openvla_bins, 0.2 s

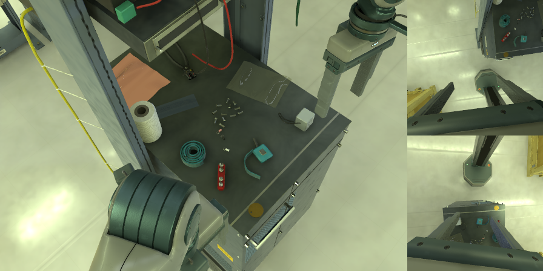R 274 -73 775, 1 63 78, -82 44 -35, 92. L -25 204 581, 8 51 86, 70 -64 31, 128. Camera 2001, -7 -51 -86

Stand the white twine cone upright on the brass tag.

121 137 135 111 134 150 183 128 128 128 128 128 128 255
